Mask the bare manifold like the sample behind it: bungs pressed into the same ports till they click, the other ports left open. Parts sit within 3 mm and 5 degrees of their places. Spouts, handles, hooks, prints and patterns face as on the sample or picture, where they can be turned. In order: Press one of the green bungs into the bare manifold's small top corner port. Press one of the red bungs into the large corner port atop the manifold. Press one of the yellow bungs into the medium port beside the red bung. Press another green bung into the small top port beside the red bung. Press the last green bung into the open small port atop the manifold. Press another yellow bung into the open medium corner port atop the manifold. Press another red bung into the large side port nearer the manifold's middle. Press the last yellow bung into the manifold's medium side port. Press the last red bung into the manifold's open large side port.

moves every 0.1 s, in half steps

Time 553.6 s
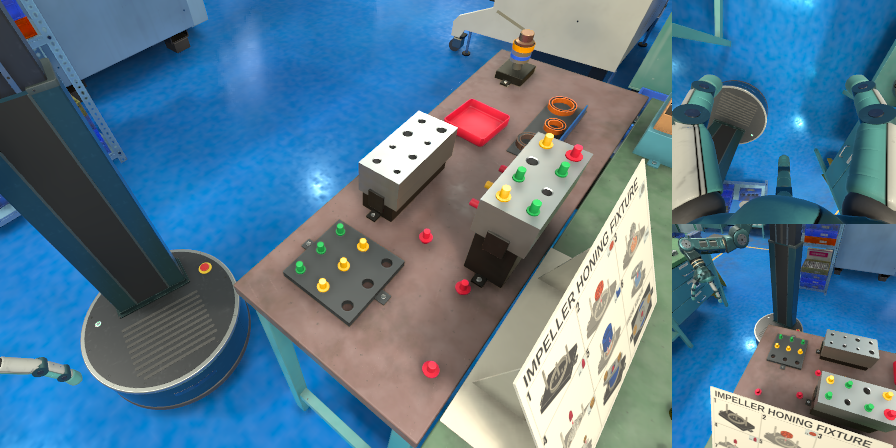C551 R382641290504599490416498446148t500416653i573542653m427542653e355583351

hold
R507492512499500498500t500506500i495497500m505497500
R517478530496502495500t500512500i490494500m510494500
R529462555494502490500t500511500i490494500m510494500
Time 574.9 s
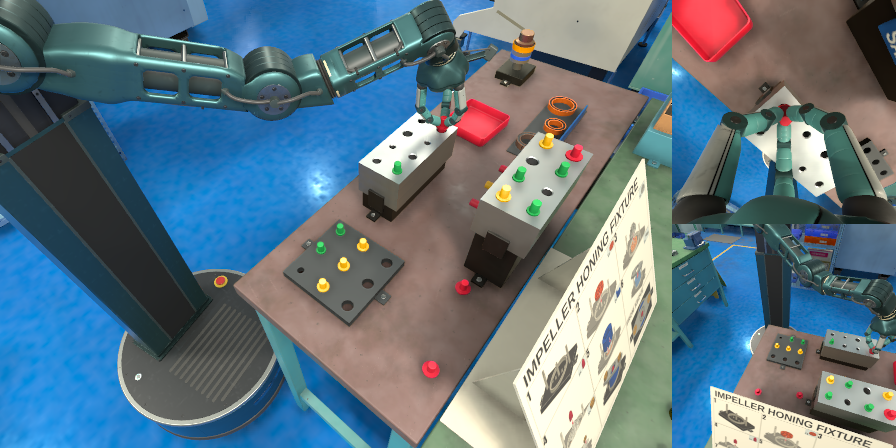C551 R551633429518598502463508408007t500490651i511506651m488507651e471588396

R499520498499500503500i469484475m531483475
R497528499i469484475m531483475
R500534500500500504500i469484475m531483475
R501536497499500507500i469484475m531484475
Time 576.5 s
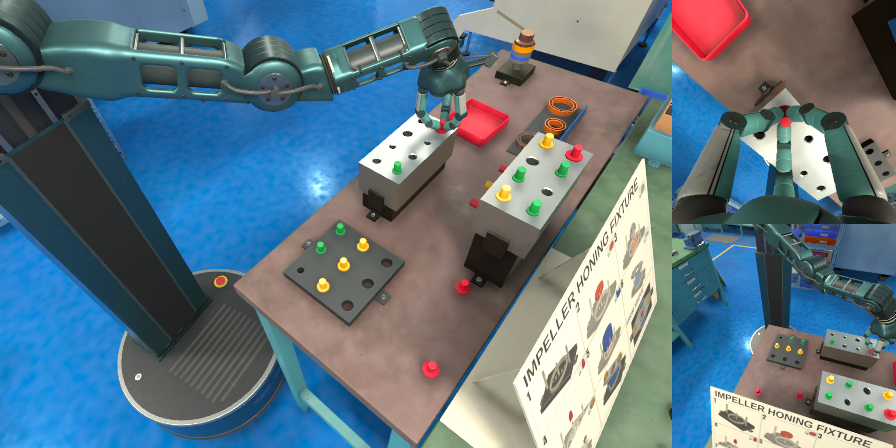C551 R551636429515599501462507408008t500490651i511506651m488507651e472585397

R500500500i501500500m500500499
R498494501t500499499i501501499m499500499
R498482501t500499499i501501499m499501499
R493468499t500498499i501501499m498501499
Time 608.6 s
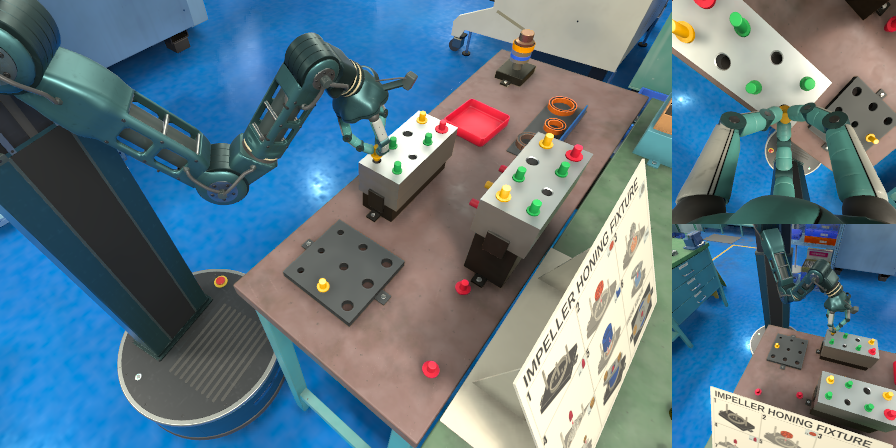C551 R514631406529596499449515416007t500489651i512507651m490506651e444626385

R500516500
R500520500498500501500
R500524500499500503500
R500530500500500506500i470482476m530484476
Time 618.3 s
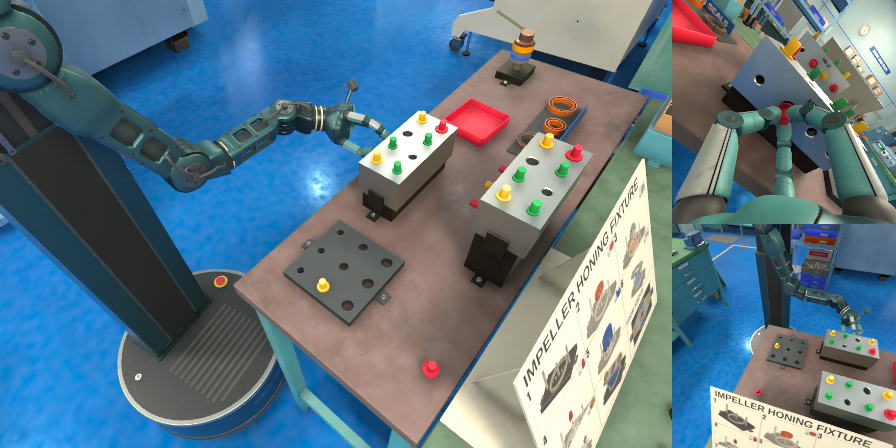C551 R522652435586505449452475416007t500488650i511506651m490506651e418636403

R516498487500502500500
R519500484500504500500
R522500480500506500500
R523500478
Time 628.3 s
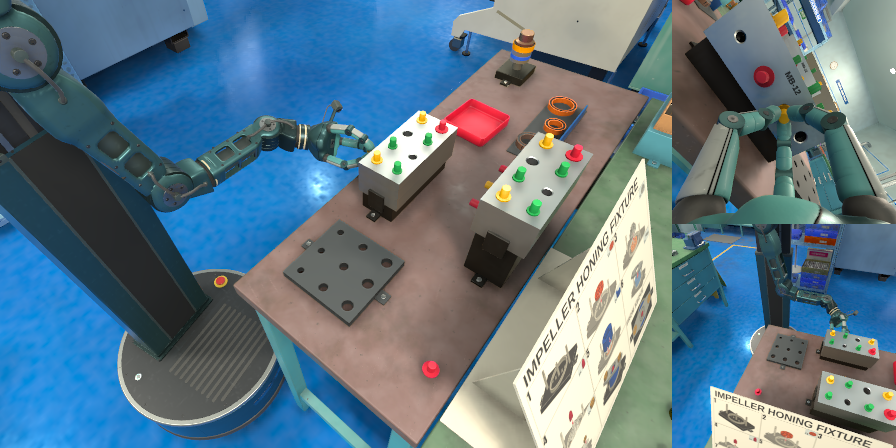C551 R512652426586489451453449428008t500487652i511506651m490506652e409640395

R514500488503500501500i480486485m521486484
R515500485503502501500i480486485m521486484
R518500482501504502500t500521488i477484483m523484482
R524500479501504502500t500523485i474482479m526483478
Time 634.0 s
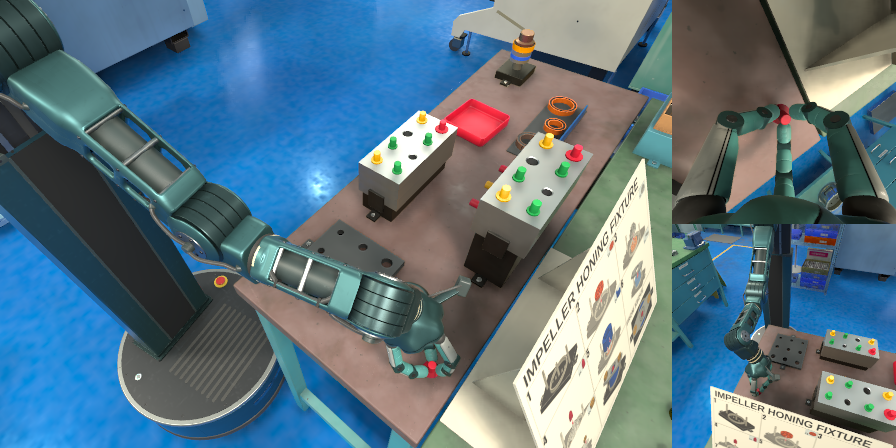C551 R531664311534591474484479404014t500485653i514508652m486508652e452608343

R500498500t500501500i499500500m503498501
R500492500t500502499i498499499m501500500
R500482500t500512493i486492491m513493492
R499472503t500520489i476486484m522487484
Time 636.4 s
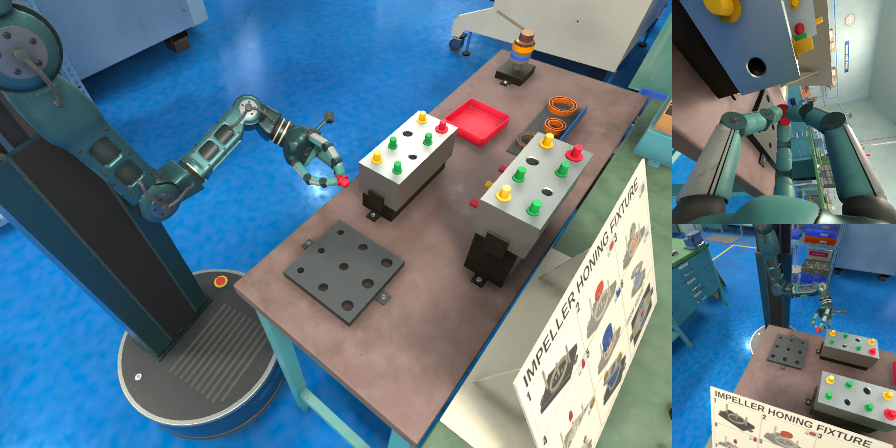C551 R495649407568505427447434446008t500489652i510506651m488507651e403642390

R515522567486484467500m522486483
R520520550489484468500m522486483
R524514531492486475500t500519489i478488486m524485482
R521508515496490484500t500517490i480489487m522486483
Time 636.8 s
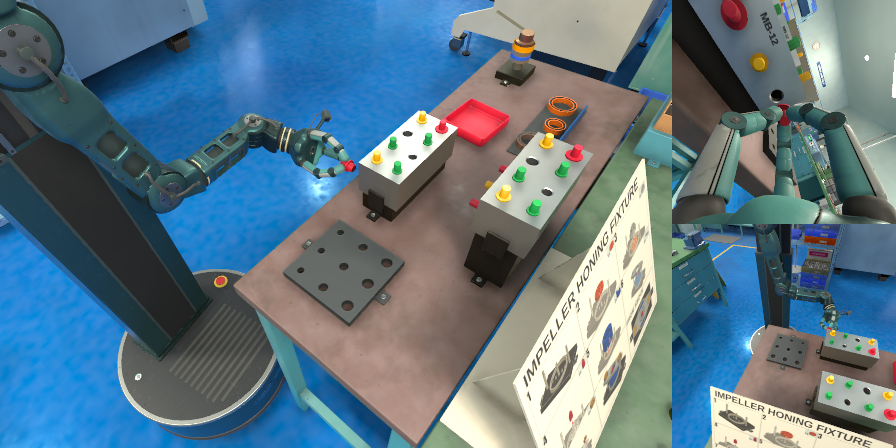C551 R498652419574483435439442446008t500489652i510506651m489507651e405641395

R516502502i479489487m522486483
R510498494i479489487m522486483
R506498493
hold
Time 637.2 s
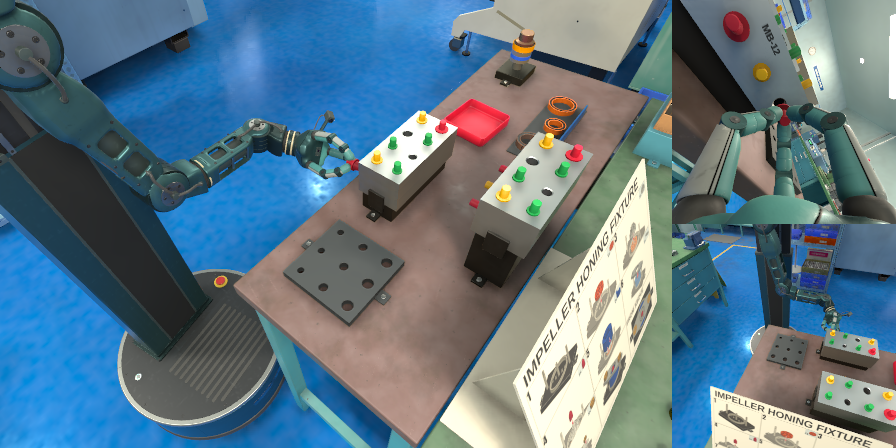C551 R501652419575481437439444445008t500489652i511506651m489507651e406641395

hold
R500500500
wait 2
R507498495
R511498491i479489487m522486483
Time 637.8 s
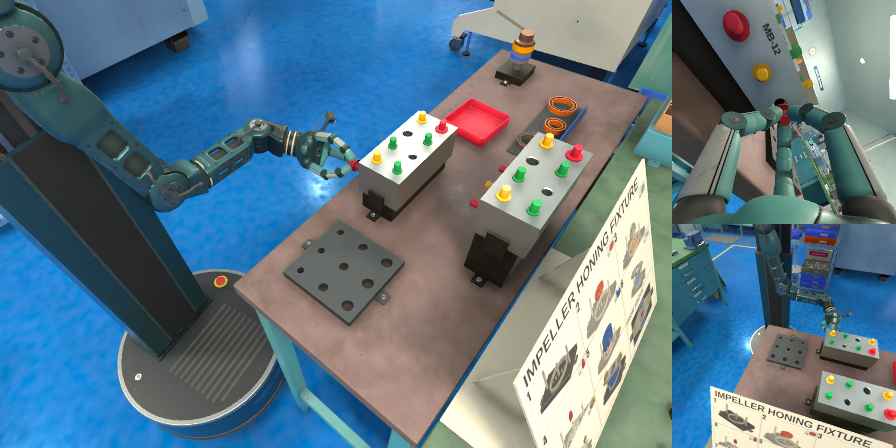C551 R502652418575481437439444445008t500489652i511506651m489507651e406641395

R513498488i479490487m522486483
R513500488
R513500488i479490487m522486483
R513500488t499517490i479490487m522486483
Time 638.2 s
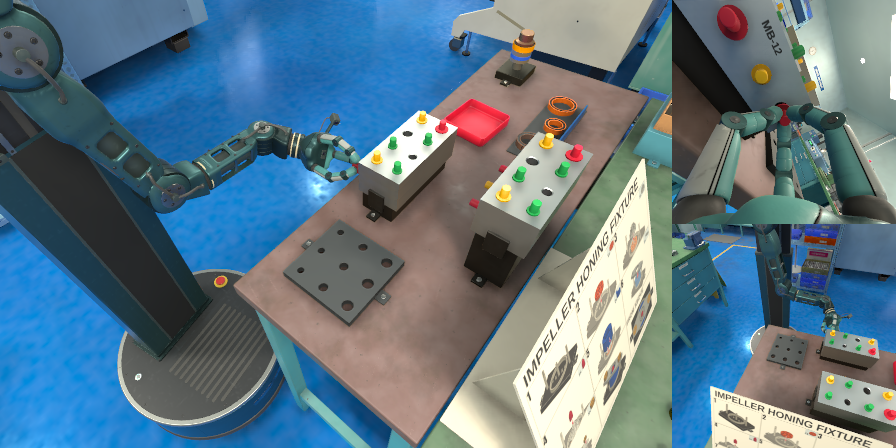C551 R504652416575481437439444445008t500489652i511506651m489507651e407641394

R513500488t499517490i479490487m522486483
R514500488501500502500t499519489i478489485m524485481
R519500484502500504500t499521487i475487482m526483478
R524498479503500503500t499523485i472486480m529482476
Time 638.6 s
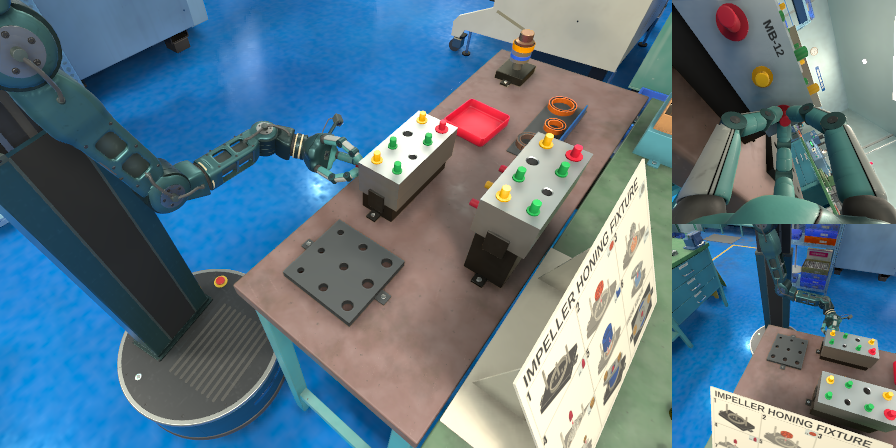C551 R506652415575482437440443444007t500489652i510506651m489506650e408641394

R523498478503500503500t499524484i471485479m530482475
R524500473503502503500t500525484i470483476m529483478
R521500476
hold
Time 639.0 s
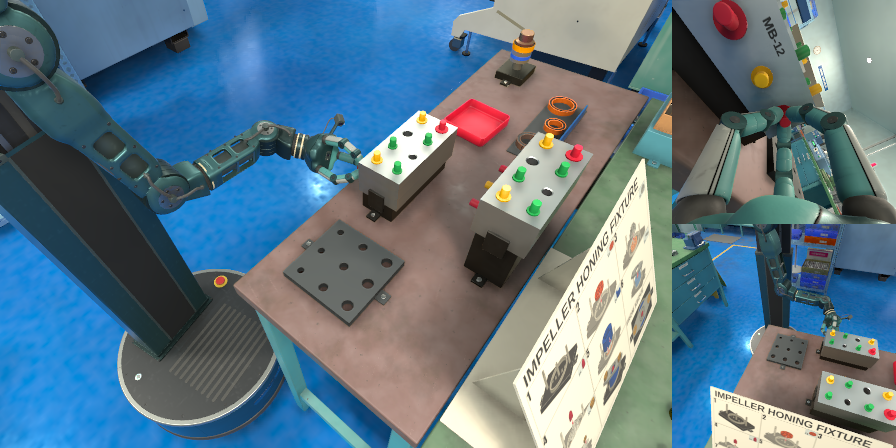C551 R507652414576484437441443443007t500490651i510506650m488507650e408641393

hold
R514498488
R506498493t500519489i477487484m523487484
R503498497t500507497i491495496m509495496
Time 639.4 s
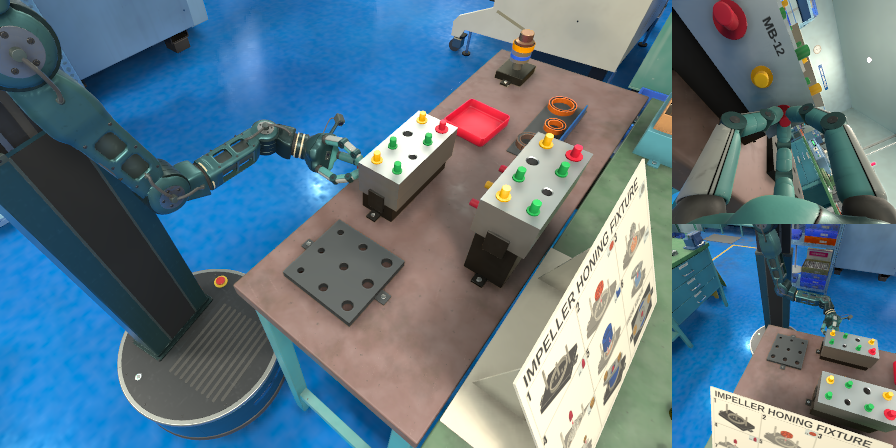C551 R507652414576484436440443443007t500489651i510506650m488507651e408641393

R502498499t500500499i500500501m500500501
R499498503t500499500i501500500m499500500
R495500504t500499499i501501499m499501499
R487502512t500499499i501501499m499501499
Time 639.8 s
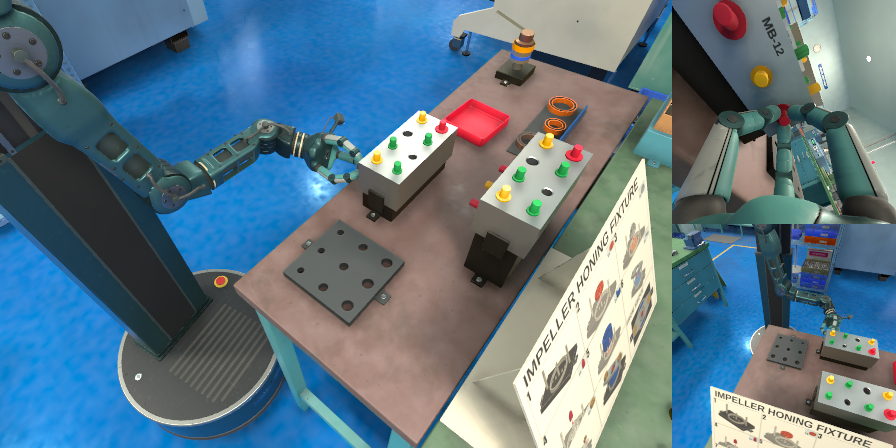C551 R506652414575484436440443444013t500486652i512507651m486508651e408641394

R476504521501500502500t500498499i502501499m498501499
R465500531505500507500i502501500
R458494534509500511500t500496501i503502501m498501501
R458488534512500514500t500496501
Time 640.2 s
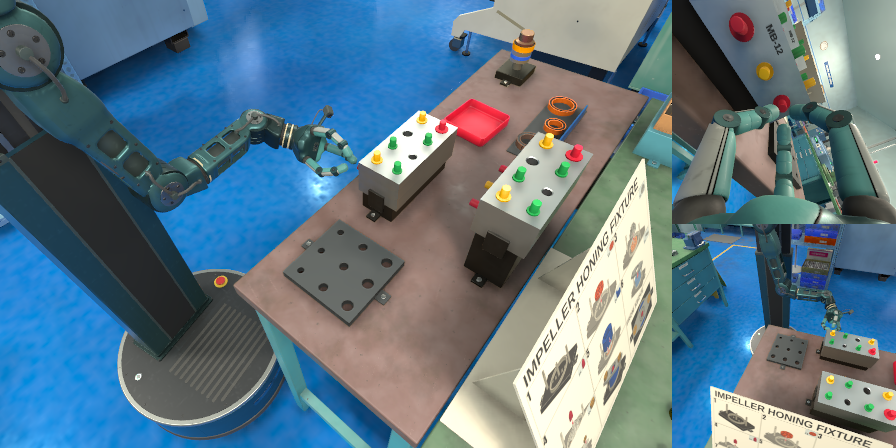C551 R499652421576491436443442441018t500483651i515508651m484509651e406641395

R461486531513500516500t500496501i503502501
R469486525512500514500i502501501m499501501
R478490520511500511500
R489494511
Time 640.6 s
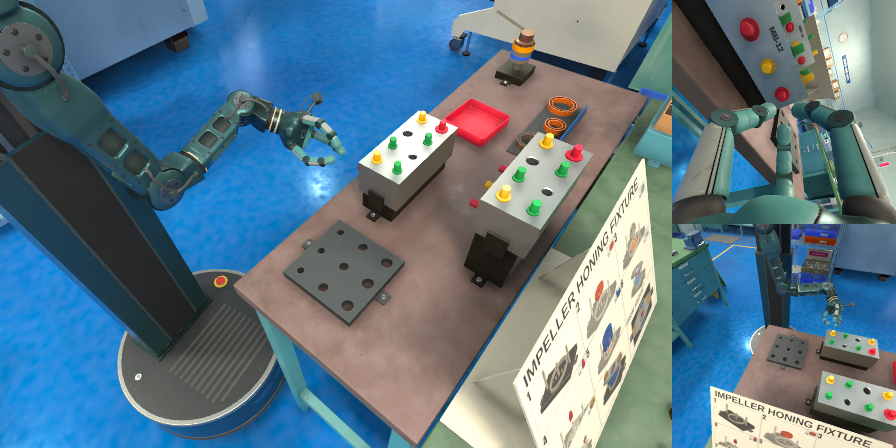C551 R493650426577504436449443436023t500480652i517510652m483510652e404641396

hold
hold
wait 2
R500500500501500502500
hold
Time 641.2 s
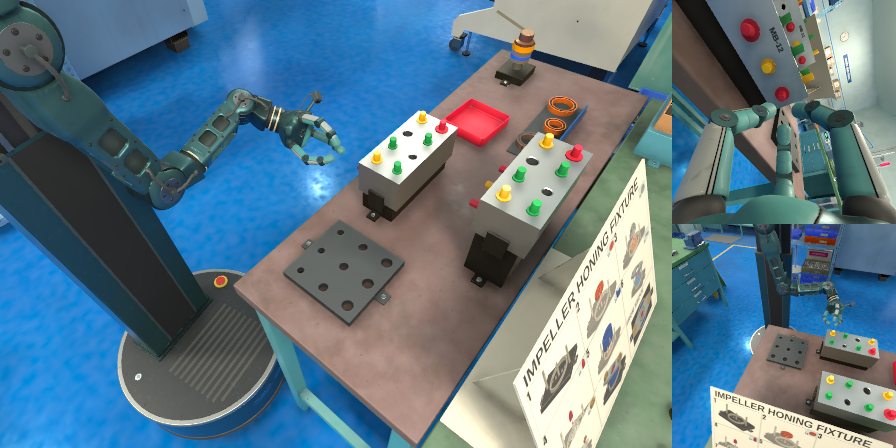C551 R493649426576504436449443436023t500480652i517510652m483510652e404641396

hold
hold
hold
hold
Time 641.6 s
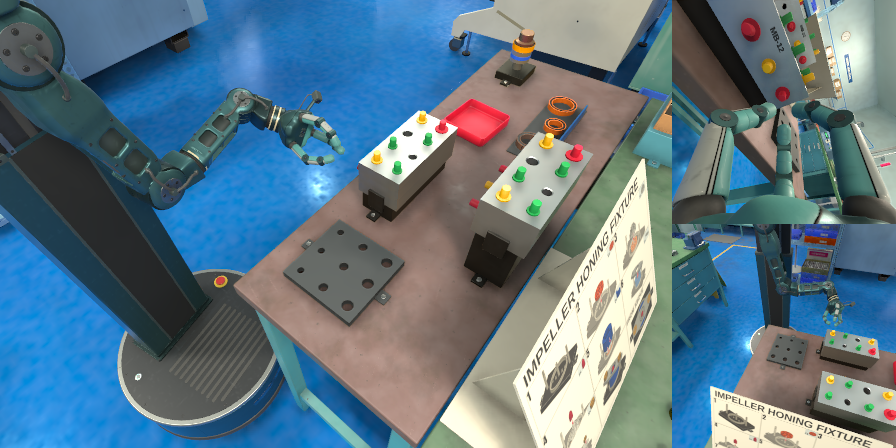C551 R493649426576505436449443436023t500480652i517510652m483510652e404641396

hold
hold
hold
hold
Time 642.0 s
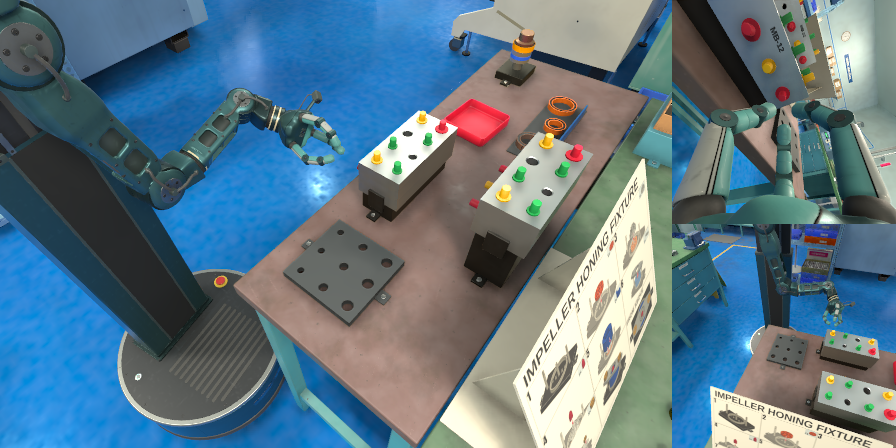C551 R493649426576505436449443436023t500480652i517510652m483510652e404641396

done
